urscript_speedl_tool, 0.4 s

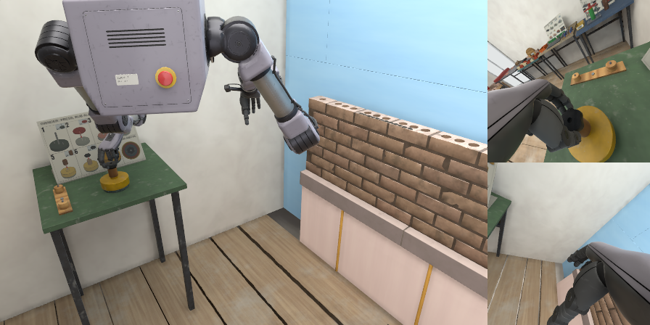R -6 448 1335, 1 100 4, -2 -4 100, 96, tips 15 -12 123, 26 105 124, 5 106 125, -16 106 122, -40 102 103. L -598 638 1347, 0 100 0, 47 0 88, 41, tips 14 -19 125, 23 -76 125, 5 -75 125, -11 -40 61, -27 -37 56. Base. Camera 1607, -2 44 90, 100 4 0

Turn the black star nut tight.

speedl(in_tool([0.000, 0.000, 0.000, 0.00, 0.00, 0.00]), a=5) # right
rq_move(0) # right
set_thumb([0.000, 0.000, 0.000]) # right
set_index([0.000, 0.000, 0.000]) # right
set_middle([0.000, 0.000, 0.000]) # right
set_ring([0.000, 0.000, 0.000]) # right
set_little([0.000, 0.000, 0.000]) # right
speedl(in_tool([0.002, 0.002, 0.010, 0.00, 0.00, 0.15]), a=5) # left
rq_move(185) # left
set_thumb([0.000, 0.000, 0.000]) # left
set_index([0.000, 0.000, 0.000]) # left
set_middle([0.000, 0.000, 0.000]) # left
set_ring([0.000, -0.001, -0.007]) # left
set_little([0.000, -0.003, -0.005]) # left
set_base([0.000, 0.000, 0.000])
